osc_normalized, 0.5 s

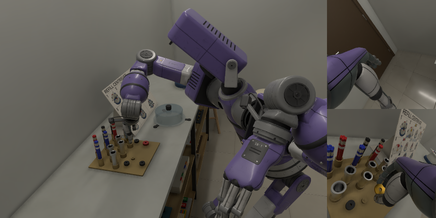R 453 -249 125, 0 0 -100, -3 -100 0, 23, tips 15 27 124, 24 66 125, 6 65 125, -10 43 56. L 330 400 340, 0 0 -100, -92 -39 0, 96, tips 15 12 123, 21 -106 124, 4 -106 125, -13 -107 122. Base. Camera 554 695 731, -25 -86 -45, -95 31 -7

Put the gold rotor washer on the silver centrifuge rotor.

[0.000, 0.000, 0.000, 0.000, 0.000, 0.000, 0.82, 0.000, 0.000, 0.000, 0.000, 0.000, 0.000, 0.000, 0.000, 0.000, 0.000, 0.000, 0.000, 0.000, 0.000, 0.000, 0.000, 0.000, 0.000, -1.00, 0.000, 0.000, 0.000, 0.000, 0.000, 0.000, 0.000, 0.000, 0.000, 0.000, 0.000, 0.000, -0.136, -0.200, 0.000]
